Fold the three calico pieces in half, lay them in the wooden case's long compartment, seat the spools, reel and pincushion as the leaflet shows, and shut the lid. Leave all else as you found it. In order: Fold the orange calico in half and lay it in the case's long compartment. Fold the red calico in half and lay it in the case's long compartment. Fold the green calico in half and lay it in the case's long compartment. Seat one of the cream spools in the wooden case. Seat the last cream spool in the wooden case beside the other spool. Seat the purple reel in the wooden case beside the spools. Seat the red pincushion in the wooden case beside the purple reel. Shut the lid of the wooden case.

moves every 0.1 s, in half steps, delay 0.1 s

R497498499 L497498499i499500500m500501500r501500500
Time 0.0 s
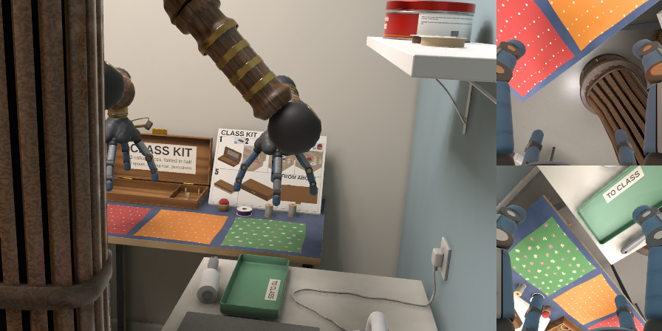C515 R521617628500600500400500501196t500390679i609500679m500609679r391500679e522553524 L403619649500600500600500499195t500610679i610500679m500390679r390500679e417539546

Rt500506500i494500500m500494500r506500500 L497498499t500494500i494500500m500506500r506500500
Rt500512500i489500500m500489500r511500500 Lt500488500i488500500m500512500r512500500
Rt500511500i489500500m500489500r511500500 Lt500489500i488500500m500512500r512500500
Rt500509500i489500500m500489500r511500500 Lt500491500i489500500m500511500r511500500
Rt500506500i489500500m500489500r511500500 Lt500494500i489500500m500511500r511500500
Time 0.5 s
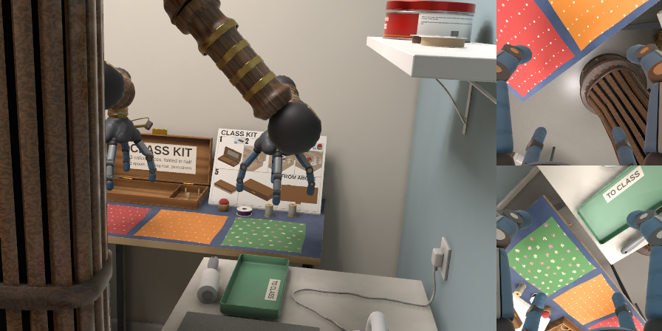C515 R521617628500600500400500501176t500402679i598500679m500598679r402500679e522553524 L403619649500600500600500499175t500598679i597500679m500403679r403500679e417539546

Rt500505500i489500500m500489500r511500500 Lt500495500i489500500m500511500r511500500
Rt500505500i489500500m500489500r511500500 Lt500494500i489500500m500511500r511500500
Rt500507500i489500500m500489500r511500500 Lt500493500i489500500m500511500r511500500
Rt500508500i489500500m500489500r511500500 Lt500492500i489500500m500511500r511500500
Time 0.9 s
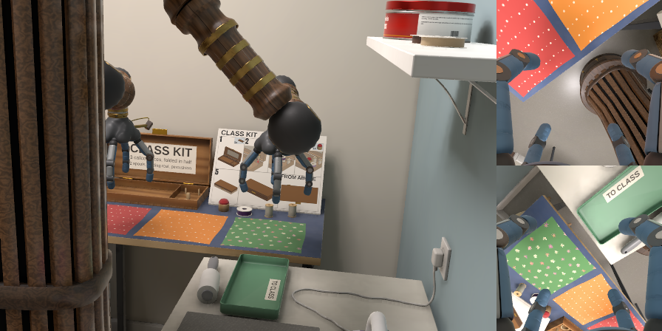C515 R521617628500600500400500501155t500410679i584500679m500584679r416500679e522553524 L403619649500600500600500499154t500590679i584500679m500416679r416500679e417539546

Rt500508500i489500500m500489500r511500500 Lt500492500i489500500m500511500r511500500
Rt500508500i489500500m500489500r511500500 Lt500491500i488500500m500512500r512500500
Rt500509500i489500500m500489500r511500500 Lt500491500i488500500m500512500r512500500
Rt500509500i488500500m500488500r512500500 Lt500491500i488500500m500512500r512500500
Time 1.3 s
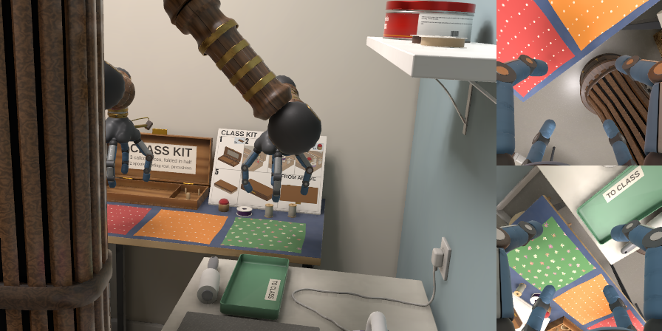C515 R521617628500600500400500501132t500420679i571500679m500571679r429500679e522553524 L403619649500600500600500499130t500579679i570500679m500430679r430500679e417539546

Rt500509500i488500500m500488500r512500500 Lt500491500i488500500m500512500r512500500
Rt500510500i488500500m500488500r512500500 Lt500490500i488500500m500512500r512500500
Rt500511500i487500500m500487500r513500500 Lt500488500i488500500m500512500r512500500
Rt500512500i487500500m500487500r513500500 Lt500488500i487500500m500513500r513500500
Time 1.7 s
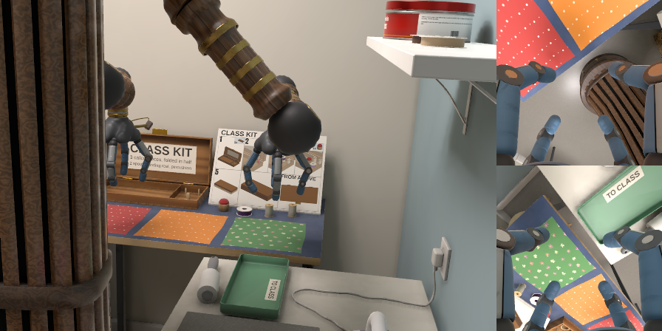C515 R521617628500600500400500501105t500432679i557500679m500557679r443500679e522553524 L403619649500600500600500499104t500567679i556500679m500444679r444500679e417539546

Rt500512500i487500500m500487500r513500500 Lt500488500i487500500m500513500r513500500
Rt500513500i487500500m500487500r513500500 Lt500487500i487500500m500513500r513500500
Rt500513499i494500499m500494499r506500499 Lt500487500i494500500m500506500r506500500
Rt500513499i494500499m500494499r506500499 Lt500487500i494500500m500506500r506500500
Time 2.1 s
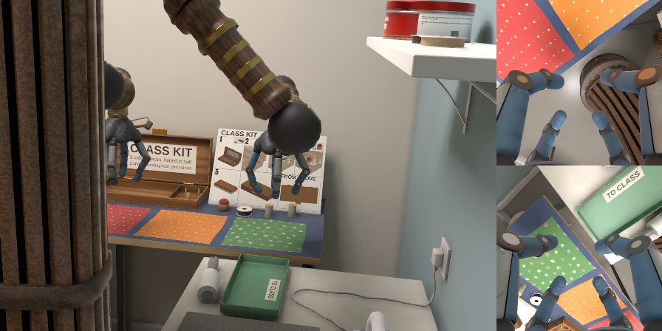C515 R521617628500600500400500501074t500448679i542500679m500542679r458500679e522553524 L403619649500600500600500499072t500551679i541500679m500459679r459500679e417539546

Rt500513500i496500500m500496500r504500500 Li498500499m500502499r502500499
Rt500502499i493500498m500493498r507500498 Lt500493497i486500495m500514495r514500495
Rt500511495i479500492m500479492r521500492 Lt500497500i499500500m500501500r501500500
Rt500503500i500500501m500500501r500500501 Lt500495498i495500498m500505498r505500498
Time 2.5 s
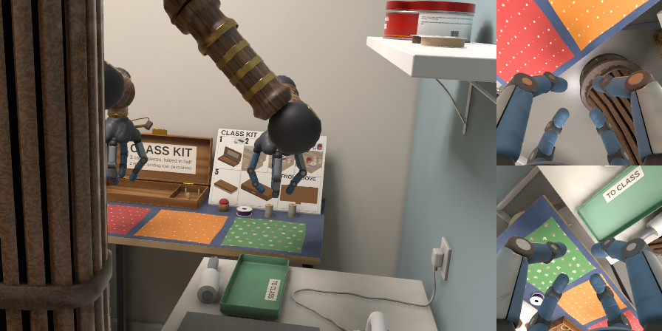C515 R521617628500600500400500501056t500459678i535500678m500535678r465500678e522553524 L403619649500600500600500499052t500539678i533500677m500467677r467500677e417539546

Rt500510498i491500497m500491497r509500497 Lt500487496i486500494m500514494r514500494
Rt500495503i510500504m500510504r490500504 Lt500501500i502500501m500498501r498500501
Rt500500501i501500500m500501500r499500500 Lt500496499i495500498m500505498r505500498
Rt500496502i509500503m500509503r491500503 Lt500506503i511500504m500489504r489500504
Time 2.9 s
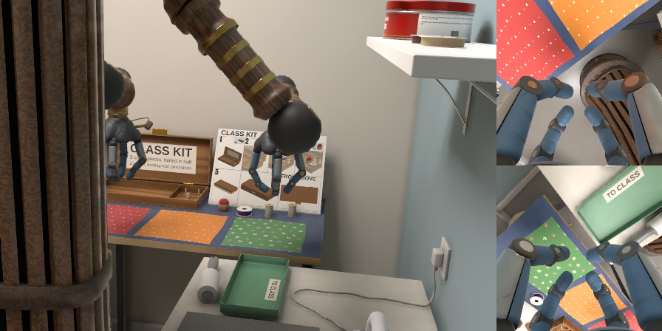C515 R521617628500600500400500501046t500465678i530500677m500530677r470500677e522553524 L403619649500600500600500499042t500533677i528500676m500472676r472500676e417539546

Li508500503m500492503r492500503
hold
hold
hold
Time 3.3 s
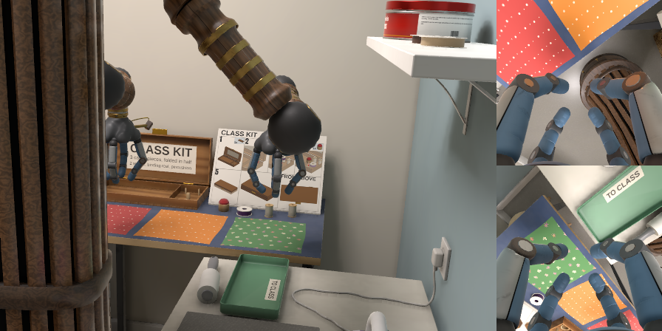C515 R521617628500600500400500501054t500463679i537500679m500537679r463500679e522553524 L403619649500600500600500499053t500537679i536500679m500464679r464500679e417539546

hold
hold
R496496495 L496498495
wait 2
L497498499
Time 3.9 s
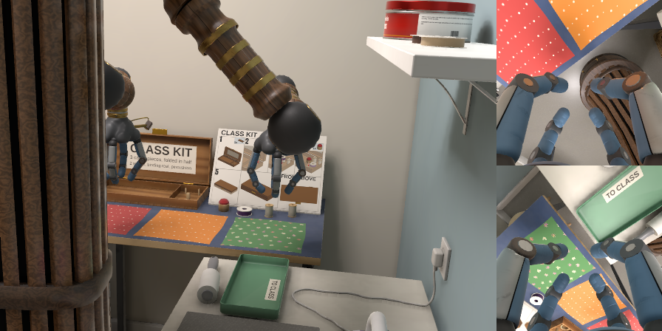C515 R520617628500600500400500501054t500463679i537500679m500537679r463500679e522553524 L403619648500600500600500499054t500537679i536500679m500464679r464500679e417539546

hold
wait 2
L498496501502502499500
L499494503501504497500
L499494503501504497500
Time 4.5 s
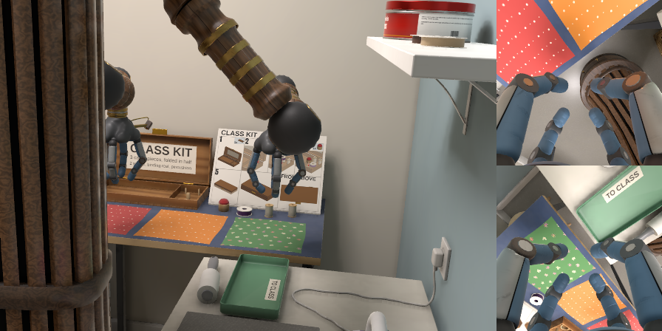C515 R521617628500600500400500501054t500463679i537500679m500537679r463500679e522553524 L403618649500600500600500498054t500537679i536500679m500464679r464500679e417539546

L499492504503506497500e494510500
L502490506503508497500e489514499
L502488508503510497500e490512503
L501486510505512496500e490512503
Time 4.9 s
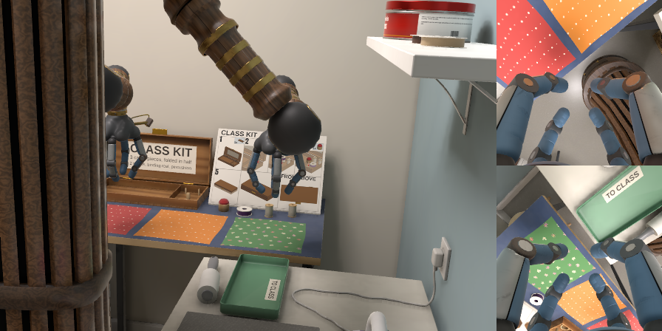C515 R521617628500600500400500501054t500463679i537500679m500537679r463500679e522553524 L403617650502600502600498493054t500537679i536500679m500464679r464500679e415542546

L502484512505514496500e490514503
L503482510505514496500e489514504
L505480511506516494500e486516502
L508478512508520493500e484518503
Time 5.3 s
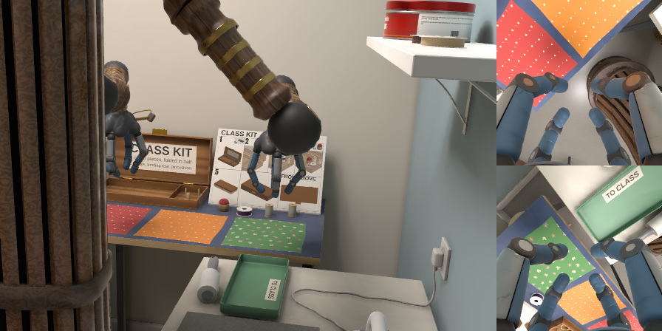C515 R521617628500600500400500501054t500463679i537500679m500537679r463500679e522553524 L405613653505600506598496482054t500537679i536500679m500464679r464500679e412545546

L508478512508522493500e482520503
L510474512508524493500e482520503
L512472511508526493500e480522504
L516472510509528495500e478524505
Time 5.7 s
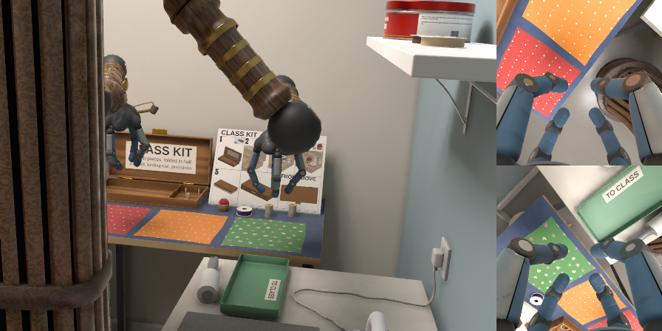C515 R521617628500600500400500501054t500463679i537500679m500537679r463500679e522553524 L407608657511599510593493464054t500537679i536500679m500464679r464500679e408550546

L517470507511532495500e476524503
L518470505511534495500e474526504
L520470502511536495500e473526506
L525472499511540495500e473526506
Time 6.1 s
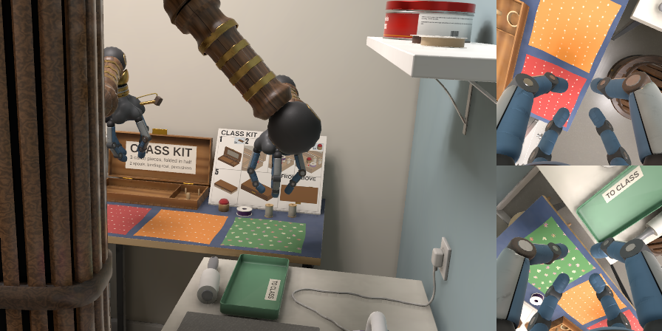C515 R521617628500600500400500501054t500463679i537500679m500537679r463500679e522553524 L412601659518597515581494442054t500537679i536500679m500464679r464500679e402556547

L527474498511542496500e469526509
L526478496512544498500e468528510
L527486492510548499500e466528513
L526498490509550503500e462528514
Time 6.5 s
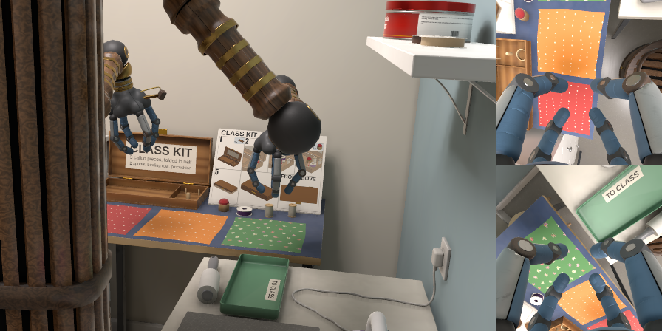C515 R521617628500600500400500501054t500463679i537500679m500537679r463500679e522553524 L419596658524596516557499418054t500537679i536500679m500464679r464500679e394562549

L526512488508552506500e461526516
L521528487507552508500e460526521
L514548490504552513500e458528526
L506564494502548518500e457524530
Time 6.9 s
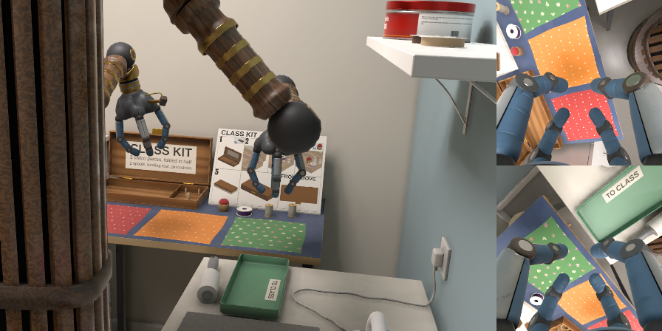C515 R520617628500600500400500501054t500463679i537500679m500537679r463500679e522553524 L425602656522597511514508401054t500537679i536500679m500464679r464500679e385569553

L499570498500542519500e459520531
L496564499498536515500e463518530
L497548499499530509500e465516528
L504528499501524502500e468512525
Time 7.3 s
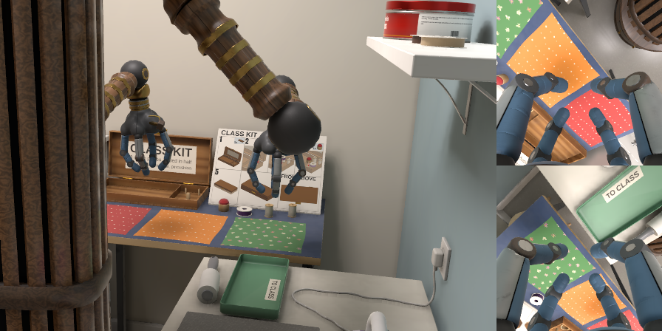C515 R521617628500600500400500501054t500463679i537500679m500537679r463500679e522553524 L425617656512599505484507402054t500537679i536500679m500464679r464500679e376573560

L510512499501520497500e470510524
L516498497503516495500e472508523
L521488493501512491500e475506522
L524480490500512487500e475506520
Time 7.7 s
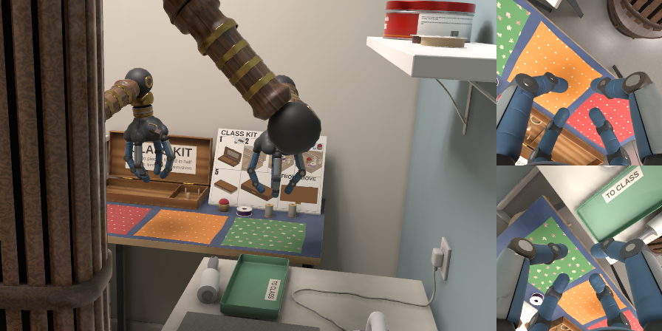C515 R521617628500600500400500501054t500463679i537500679m500537679r463500679e522553524 L428618656514599504472508404054t500537679i536500679m500464679r464500679e369575564

L525478486500512487500e475508520
L523478478498512488500e474508518
L521480475496512489500e474506517
L516486472497514490500e473506513
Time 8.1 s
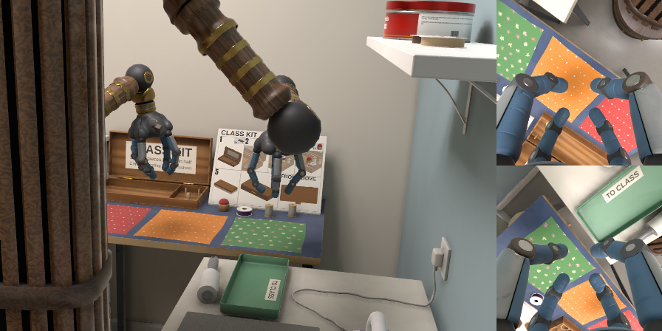C515 R520617628500600500400500501054t500463679i537500679m500537679r463500679e522553524 L434613652522597502464510407054t500537679i536500679m500464679r463500679e363577568

L508492470500514492500e469508509
L499498471501512496500e466510506
L487510473503512501500e465510502
L476518476506512505500e463510497
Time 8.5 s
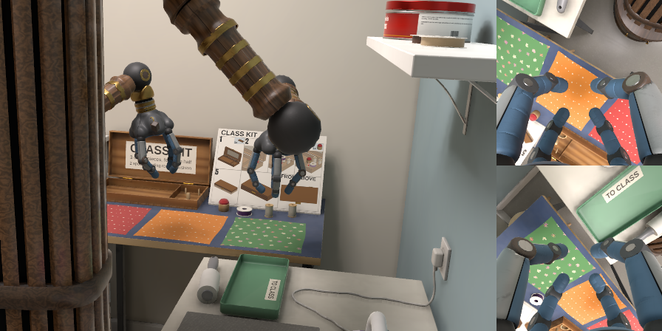C515 R520617628500600500400500501054t500463679i537500679m500537679r463500679e522553524 L436613646526597500455512411054t500537679i536500679m500464679r463500679e355579569

L466524479509512510500e462510491
L461528481512512513500e462510487
L458530480512512513500e461512483
L456532478512512513500e462512478
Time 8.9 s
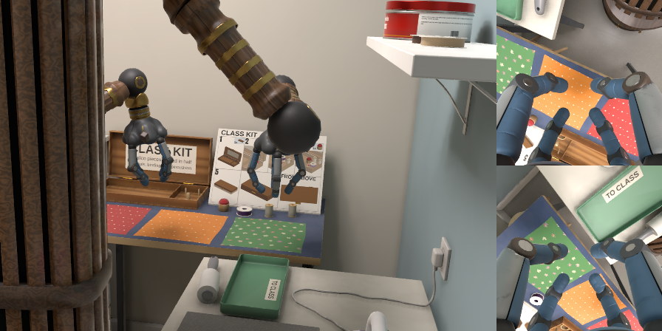C515 R520617628500600500400500501054t500463679i537500679m500537679r463500679e522553524 L428619641518598505446514417054t500537679i536500679m500464679r463500679e345582565

L457530476513512515500e465510475
L463528470513514515500e468508472
L468526464510514514500e471508467
L471524461510514512500e474506464
